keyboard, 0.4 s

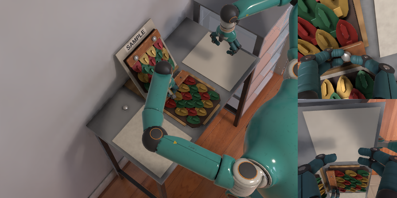R 205 1426 982, -1 100 1, 78 1 -63, 44, tips 0 -31 129, 12 30 131, -12 30 130. L -63 1513 804, -2 100 4, -89 0 -46, 13, tips 0 15 126, 12 -15 132, -12 -16 132. Base. Camera 1546, -8 88 46, 100 9 0

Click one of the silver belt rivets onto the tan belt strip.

R> x1 L> d1 r6 w1 x13
